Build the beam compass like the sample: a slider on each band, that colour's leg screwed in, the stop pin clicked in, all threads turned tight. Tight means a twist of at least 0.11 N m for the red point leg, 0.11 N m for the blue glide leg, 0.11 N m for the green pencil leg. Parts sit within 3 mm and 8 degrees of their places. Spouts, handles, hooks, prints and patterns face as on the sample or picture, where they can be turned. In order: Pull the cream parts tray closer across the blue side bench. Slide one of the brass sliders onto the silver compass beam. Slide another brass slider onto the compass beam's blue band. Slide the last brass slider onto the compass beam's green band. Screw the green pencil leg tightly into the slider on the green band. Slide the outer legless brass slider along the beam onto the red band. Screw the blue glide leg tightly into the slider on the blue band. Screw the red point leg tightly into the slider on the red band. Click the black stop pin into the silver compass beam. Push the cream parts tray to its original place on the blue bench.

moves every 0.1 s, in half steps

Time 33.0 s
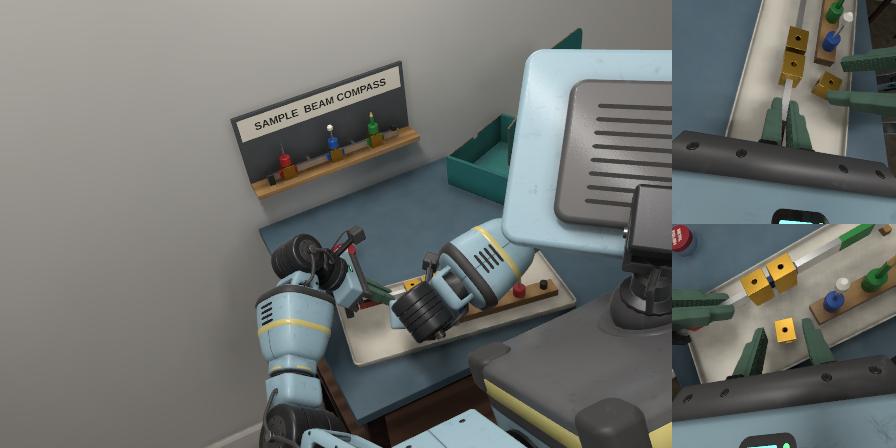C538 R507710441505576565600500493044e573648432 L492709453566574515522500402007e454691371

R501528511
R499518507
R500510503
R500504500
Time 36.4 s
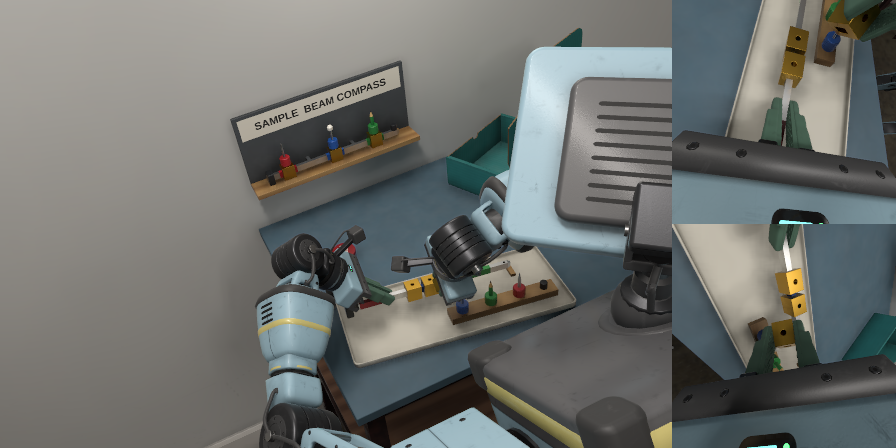C538 R517695447487586549481450584024e596634443 L492709453566574515522500402007e454691371

R562468531473492522500
R568478533474492523500
R571488532474492523500
R573500534473492522500
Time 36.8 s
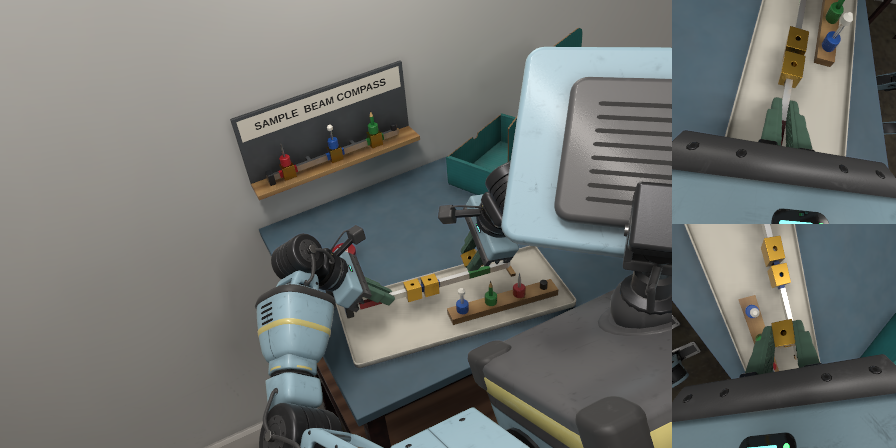C538 R531690453469590529483464592024e624638449 L492709453566574515522500402007e454691371

R571506535473492522500
R567514534473494522500e608542488
R567522534473494522500e602542480
R564530532474492523500e590546476
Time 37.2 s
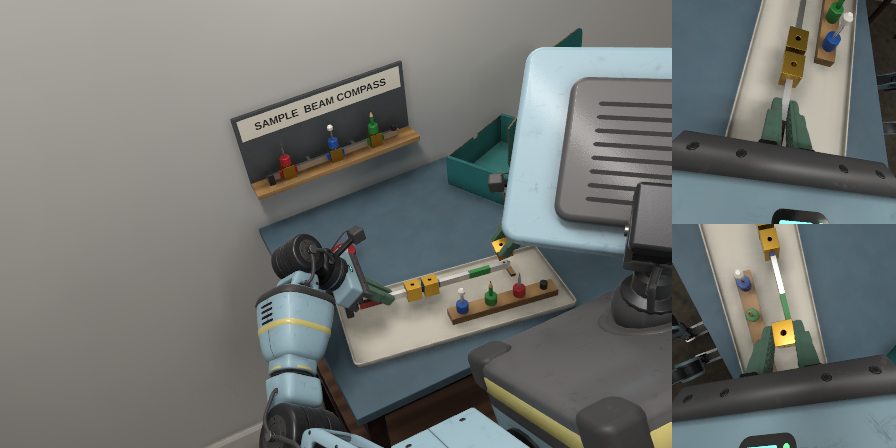C538 R546693461453588509483481597024e649648447 L492709453566574515522500402007e454691371

R560538531474492523500
R546546526476492522500
R534550521477492520500
R517540513483494515500
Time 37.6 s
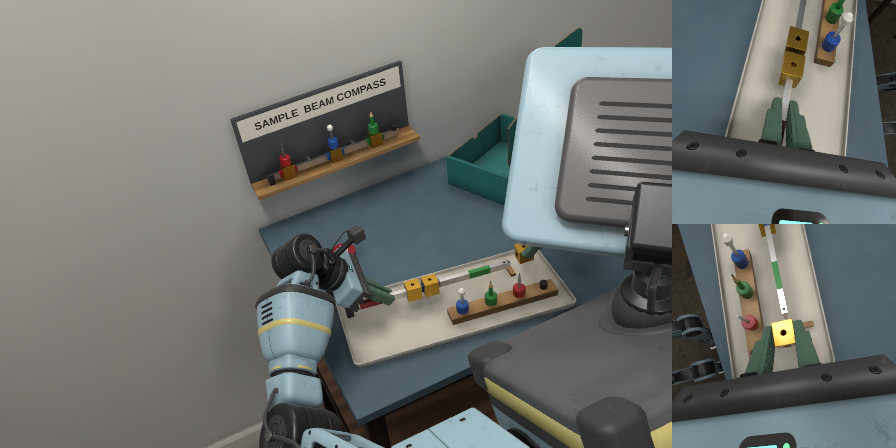C538 R557703466439578489479497598024e661659442 L492709453566574515522500402007e454691371

R505528506491498508500
hold
R500504500499500502500
hold
